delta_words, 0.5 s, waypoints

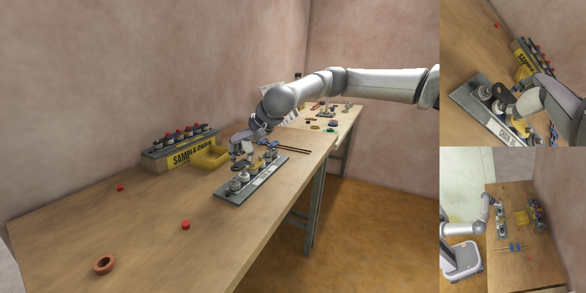R 45 257 500, 0 100 1, -77 0 63, 14, tips 13 21 104, 13 57 105, 6 37 53, -9 36 47. Base. Camera 340, -2 38 93, 100 6 0

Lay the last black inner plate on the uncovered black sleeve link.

R left 7 down 11 near 6 tipaway 0 close 14t502519495i502482494m500500501r500500500 B500500500
